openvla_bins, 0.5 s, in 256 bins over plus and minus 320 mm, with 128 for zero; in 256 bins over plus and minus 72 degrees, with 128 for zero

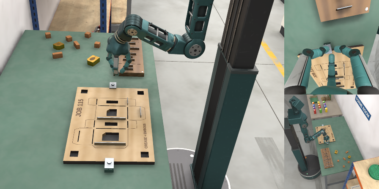R -104 -102 1440, -6 81 58, 79 39 -47, 17, tips 0 -17 152, 15 9 152, -15 9 152. Base. Camera 853, 6 -81 -59

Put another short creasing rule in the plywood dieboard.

137 97 174 124 176 163 30 128 128 128 128 128 128 128 128 128 128 128 128
